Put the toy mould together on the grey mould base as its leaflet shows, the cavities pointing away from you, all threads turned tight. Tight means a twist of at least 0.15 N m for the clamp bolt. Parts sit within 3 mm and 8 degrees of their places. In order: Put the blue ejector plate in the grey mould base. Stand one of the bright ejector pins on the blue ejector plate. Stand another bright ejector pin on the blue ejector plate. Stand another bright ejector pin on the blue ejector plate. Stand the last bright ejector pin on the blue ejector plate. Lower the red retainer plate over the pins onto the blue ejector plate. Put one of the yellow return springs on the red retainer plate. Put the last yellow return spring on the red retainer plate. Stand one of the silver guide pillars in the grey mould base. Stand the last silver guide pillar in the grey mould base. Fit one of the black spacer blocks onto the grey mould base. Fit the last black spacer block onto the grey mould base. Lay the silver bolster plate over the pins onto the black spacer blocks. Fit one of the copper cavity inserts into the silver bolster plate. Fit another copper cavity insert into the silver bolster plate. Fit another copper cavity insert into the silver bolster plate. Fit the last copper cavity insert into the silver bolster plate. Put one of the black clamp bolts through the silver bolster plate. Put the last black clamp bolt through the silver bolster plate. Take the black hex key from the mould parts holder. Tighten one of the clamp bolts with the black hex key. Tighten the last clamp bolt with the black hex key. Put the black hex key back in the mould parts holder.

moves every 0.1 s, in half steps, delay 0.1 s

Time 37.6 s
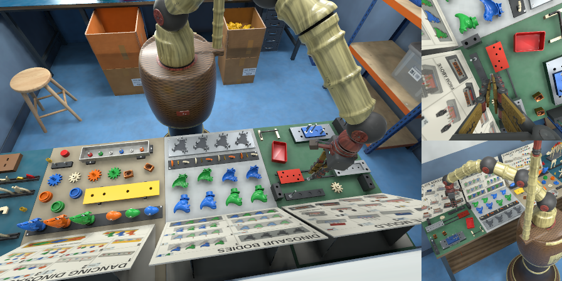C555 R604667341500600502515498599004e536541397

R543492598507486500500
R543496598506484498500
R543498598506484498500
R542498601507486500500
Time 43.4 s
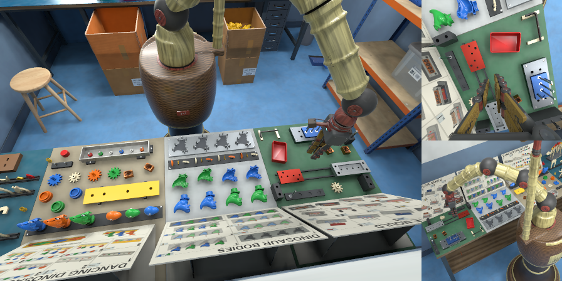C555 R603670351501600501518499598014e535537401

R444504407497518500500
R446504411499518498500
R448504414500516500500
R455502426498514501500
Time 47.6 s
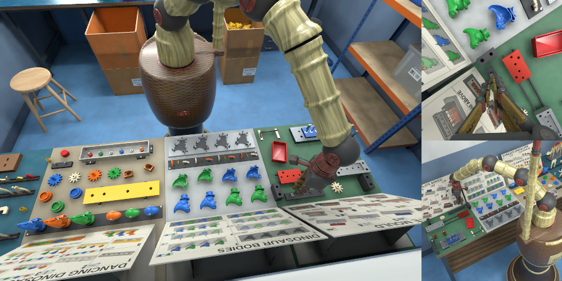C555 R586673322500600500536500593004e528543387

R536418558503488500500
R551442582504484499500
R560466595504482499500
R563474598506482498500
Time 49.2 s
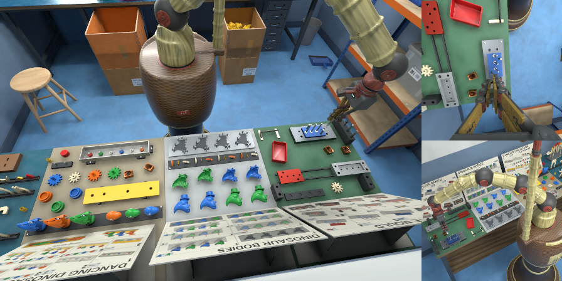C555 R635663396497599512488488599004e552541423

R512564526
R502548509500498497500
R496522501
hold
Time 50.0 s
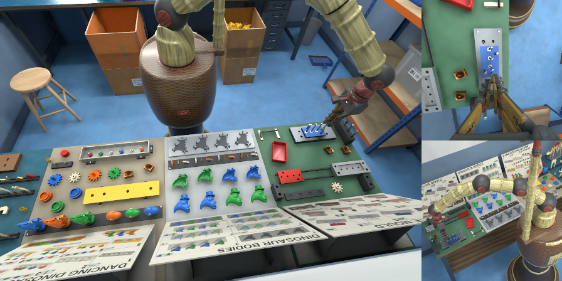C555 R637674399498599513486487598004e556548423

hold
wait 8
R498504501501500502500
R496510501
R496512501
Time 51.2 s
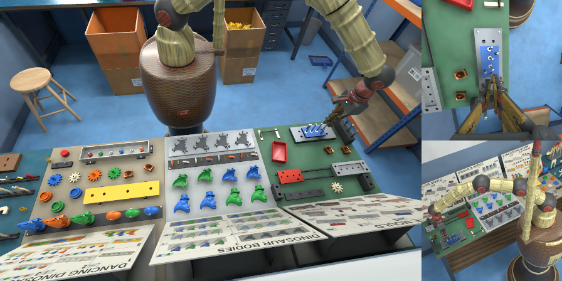C555 R637675399497599514486486598004e556549423

R498506501
R497500502494500499500
R497500502488500497500
R497498510480500497500
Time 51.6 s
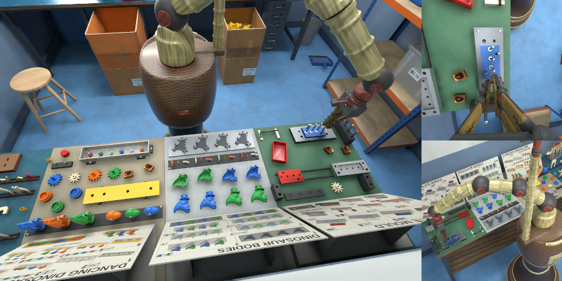C555 R637677399497599511486488598004e556549424

R497498512478500497500
R497498510
R498498504494500499500
R497498500
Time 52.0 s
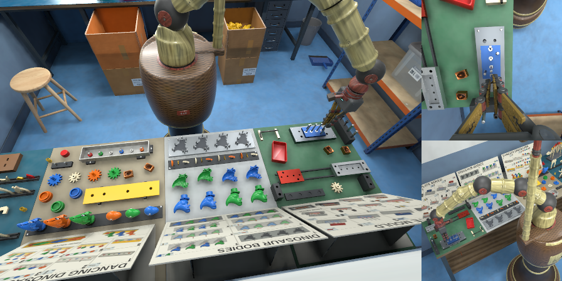C555 R637677401499600500486500599004e556546428

hold
R496498501500500500510
R497498502500500500508
hold
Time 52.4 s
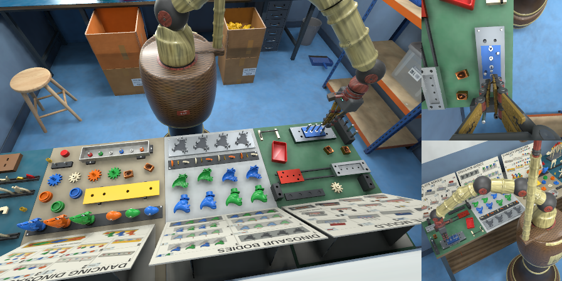C555 R637677400499600500486500599004e556546428

hold
hold
hold
R497490502
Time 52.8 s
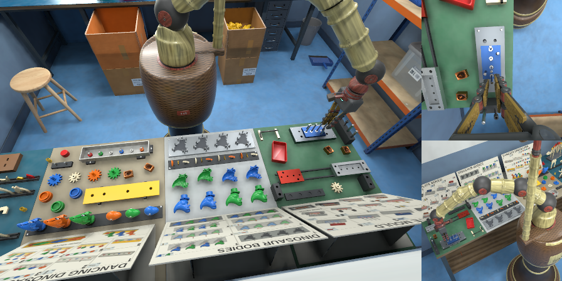C555 R637678401499600500486500599014e556546428

R496472501
R492454496
R474450472
R449462445
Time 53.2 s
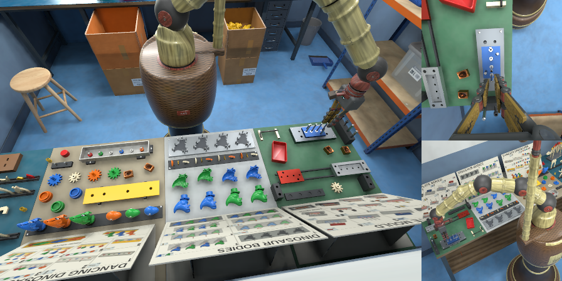C555 R636672400499600500486500599014e553541428

R433478423500500500500
R425488416
R422496416
R424496415500500500540
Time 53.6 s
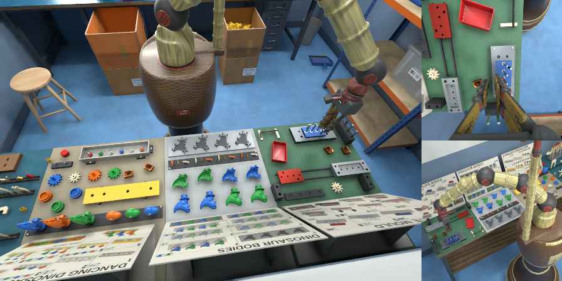C555 R623668384500600500486500599014e545535419

R424498415500500500540
R422498416500500500540
R422502416498500501540
R424504415498500501540
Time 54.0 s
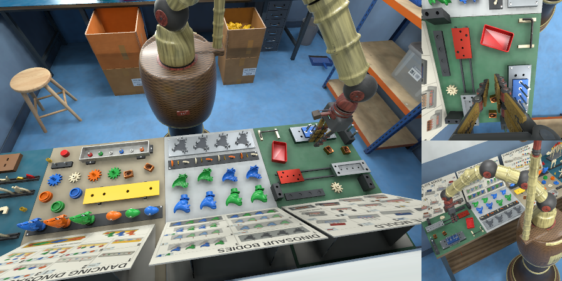C555 R607669366500600501486499599016e537533409

R425510416500500500540
R428518419500500500540
R437538432498500501535
R452554449
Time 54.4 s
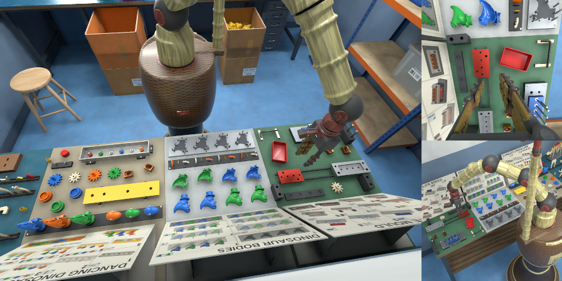C555 R591674346500600501486499599053e531536399

R473556473
R490544493
R498520501
R498504504499500498500
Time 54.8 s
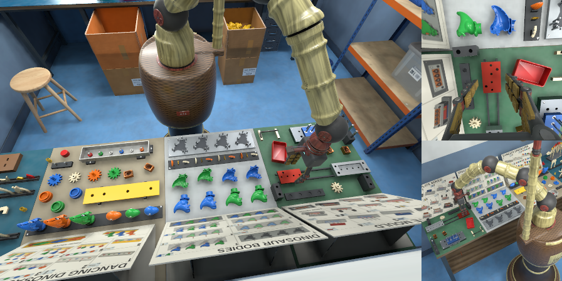C555 R588684343499600501486499599070e532542395

hold
hold
hold
hold
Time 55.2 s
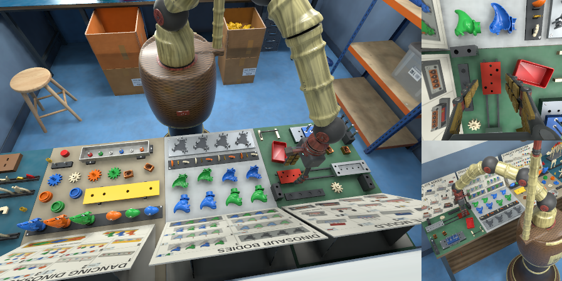C555 R588684343500600501486499599070e532542395

hold
hold
R498512501
R498526501
R498532501
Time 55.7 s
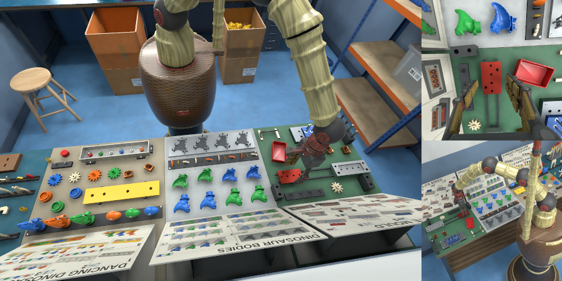C555 R588686343500600501486499599070e533544394

R498524501497498500500
R498512501
hold
hold
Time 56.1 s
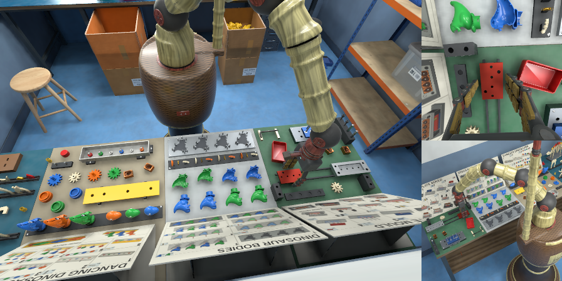C555 R588691343500600500485500599070e534547394

R496496501500502500474
hold
R498496501
hold
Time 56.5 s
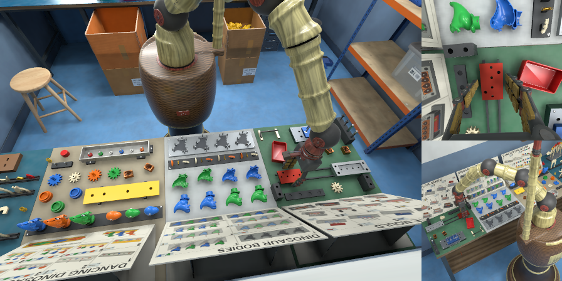C555 R588691342500600500486500599065e533547394

hold
hold
hold
hold
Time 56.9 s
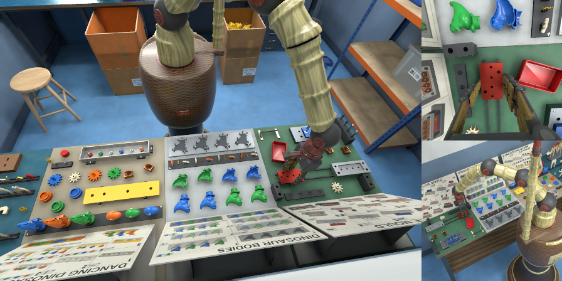C555 R588691342500600500486500599055e534547394

hold
hold
hold
hold
R497470502
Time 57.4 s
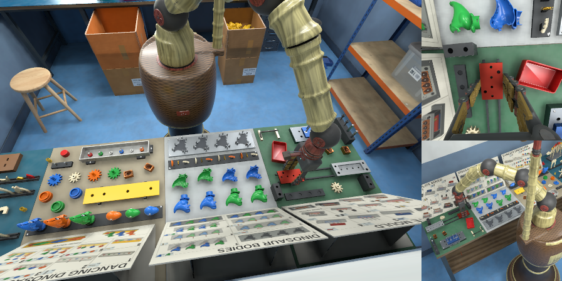C555 R588691342500600500486500599055e534547394

R499444506
R513418520
R525416544
R545428567
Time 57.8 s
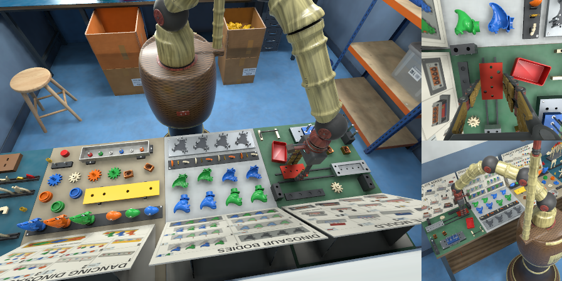C555 R591676348500600499486501599055e532537399

R557448587
R563466595
R563476598
R560480597
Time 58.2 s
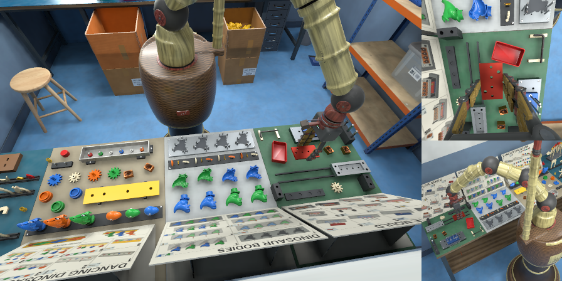C555 R603670365499600499486501599055e537532410

R563482598
R563484598
R563486598
R560490595
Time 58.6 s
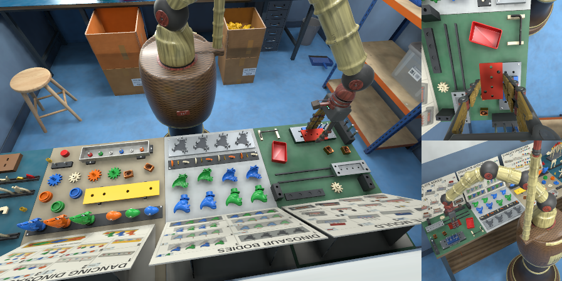C555 R616668385499600499486501599055e543531421

R554494587
R538504564
R520512537
R505512514
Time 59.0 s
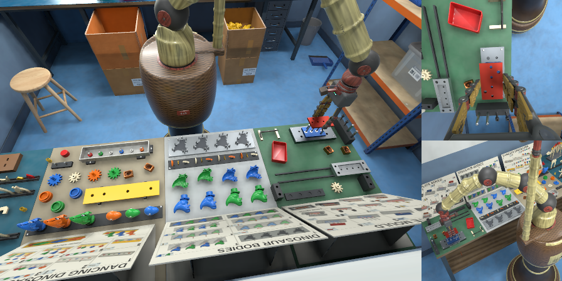C555 R625669399499600500486500599055e548534428

hold
R498494501
hold
hold
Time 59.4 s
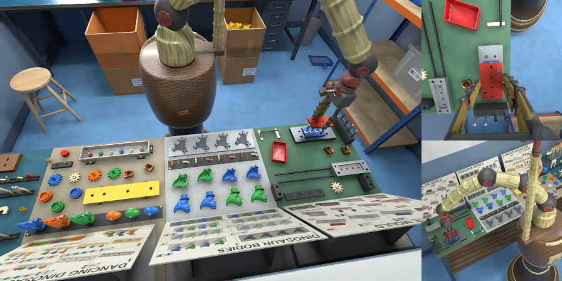C555 R626670399500600500486500599055e548534428

hold
hold
hold
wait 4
R498504501499498498500
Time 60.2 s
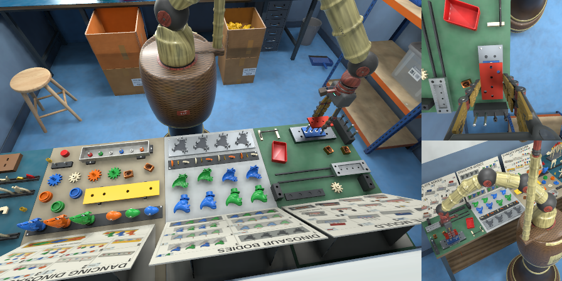C555 R626670399500600500486500599055e548534428

R498510501
R498514501
R498510501
R497506502
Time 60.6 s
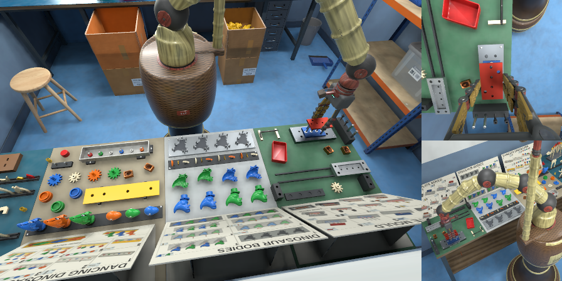C555 R626673399500600500485500599055e549536428

Re516510495
hold
hold
R498508501
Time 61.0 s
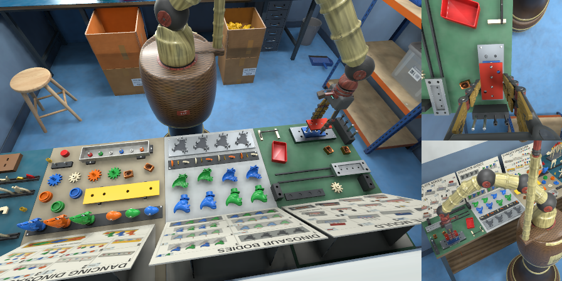C555 R626673399500600500485501599055e550536428

R498522501
R497526502
R497518502
R497512502
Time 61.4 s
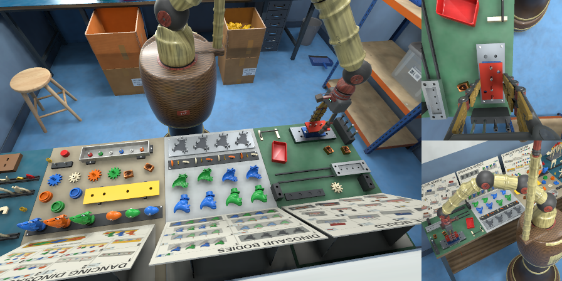C555 R626678399500600500485500599055e551539427

R497514502
R498522501
R498528501
R498524501
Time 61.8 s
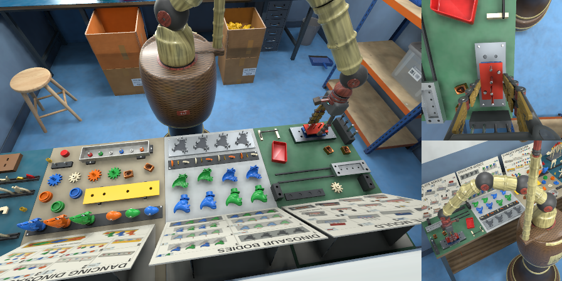C555 R626684399500600500485500599055e553543426

R497514502
hold
hold
R498500501500500500511
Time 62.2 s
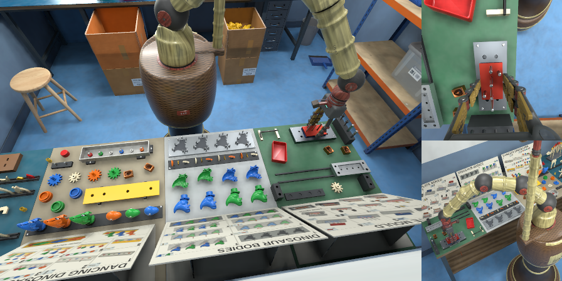C555 R626686399500600500485500599055e553544426

hold
hold
hold
hold
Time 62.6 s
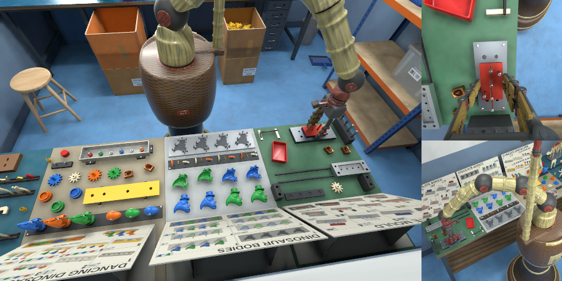C555 R626686399500600500485500599063e554545426

hold
R497490502
R497470502
R494446502
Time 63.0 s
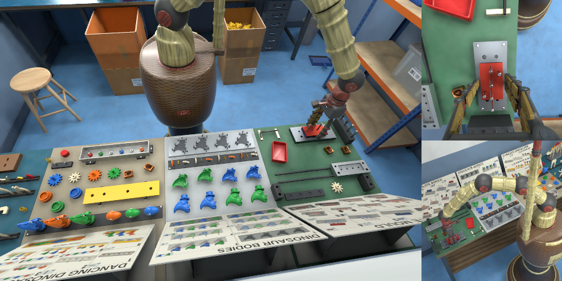C555 R626685399500600500485500599066e553543426

R474424499500502500500
R448420494500504500500
R417436489500508500500
R395460486501512502500
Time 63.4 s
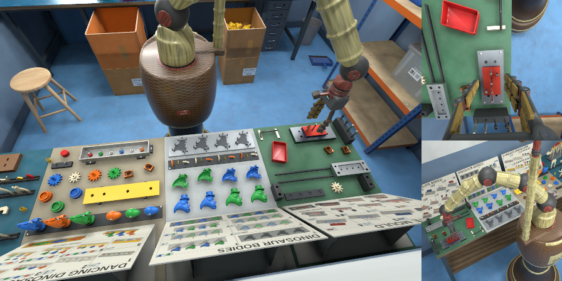C555 R617670398501600499488501599066e544529427

R382478486501512502500
R381482484500512503500
R381486484500512503500
R381488484500512503500
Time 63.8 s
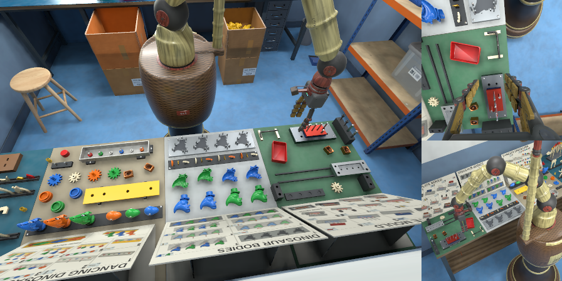C555 R593667394501600500496500600066e531518426

R381490484501512502500
R382490486500512500500
R380492487498512501500
R380492487500512503500
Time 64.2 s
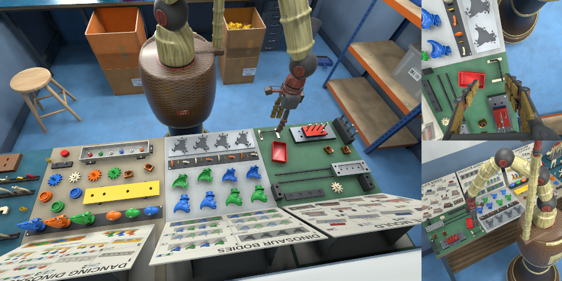C555 R569666391501600500505500600066e517510424

R381494484500512503500
R382494483500512503500
R381496484500512503500
R382496486501512502500
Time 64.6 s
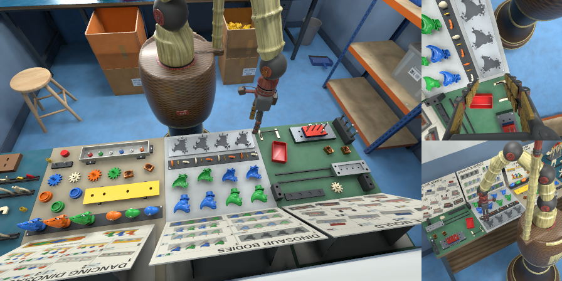C555 R541665387501600500515500599066e505505422

R382496486500512500500
R381496484498512501500
R381496484500512503500
R381498484500512503500
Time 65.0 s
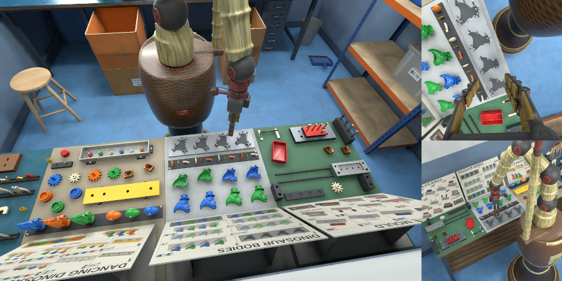C555 R517665383501600500523499597066e492502420

R382498483500512503500
R381500484500512503462
R381500484500512503500
R381500484498512504500
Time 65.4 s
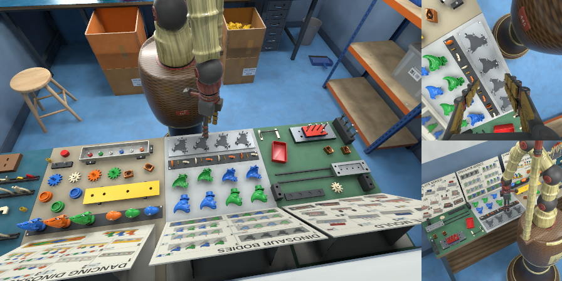C555 R496666380501600501530499595066e479501418

R381498484498512504500
R382498483500512503500
R382500483500512503500
R381500484500514503500
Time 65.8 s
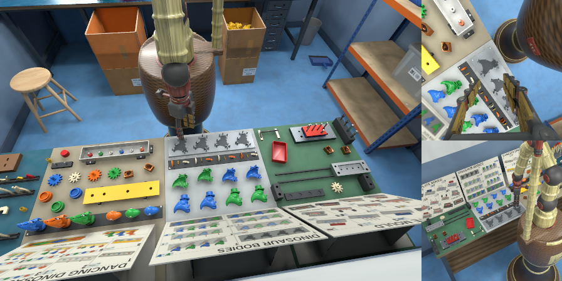C555 R469666376502600500539499592047e467500416

R381500484500514503500
R380500482500512503500
R381500481498512504500
R380500482500512503500
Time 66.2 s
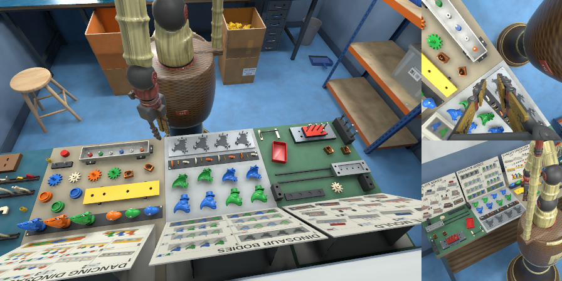C555 R448666373502600500546499589028e454502414

R380500482500512503500
R380502482501512504500
R381502481501512504500
R381500481500512503500
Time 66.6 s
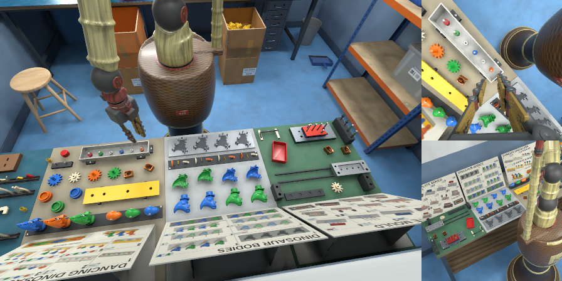C555 R420667369502600500555499584028e441504412

R381500481500512503500
R382502483501512504500
R382502483501512504500
R381502481500512503500
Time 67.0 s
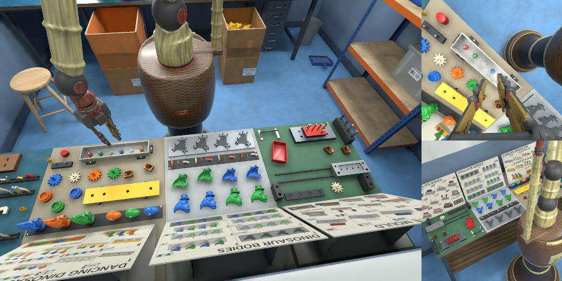C555 R399668366501600500561499579028e428509410

R381504481500512503500
R381504481500512503500
R382504483500512503500
R382506483500512503500
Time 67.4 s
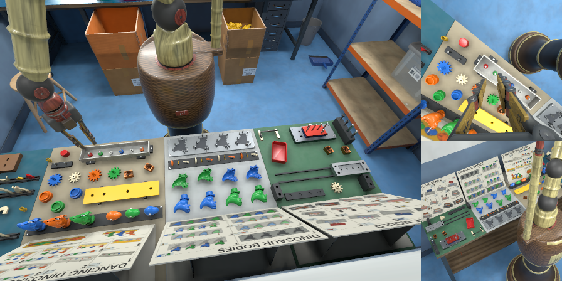C555 R375669362502600500568499574028e415515408

R384506482500512503500
R384508482500512503500
R382510483500512503500
R385516483500512503500
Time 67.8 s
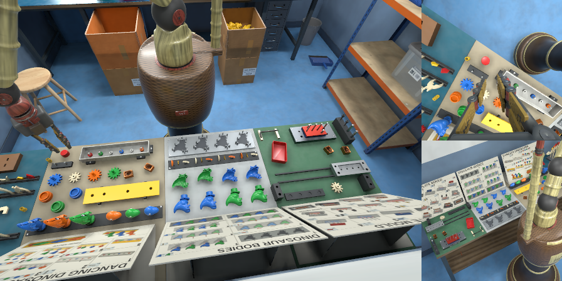C555 R347672358502600500574499567028e402525406

R396526485500510503500
R413536487500508503500
R449542495500506503500
R482538499
